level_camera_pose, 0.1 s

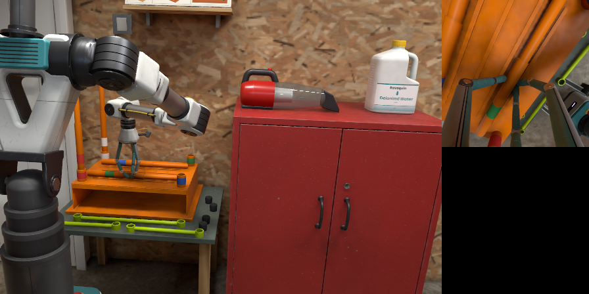R -359 554 1453, 0 100 0, -7 0 -100, 18, tips 0 -30 199, 7 5 200, -6 5 201. Base. Camera 1154, 1 28 96, 100 -3 0
R410639613500600500493500400018t500500500i500500500m500500500 B500500500

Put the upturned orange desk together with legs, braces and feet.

R410639613500600500493500400031t500533489i463477477m539476476
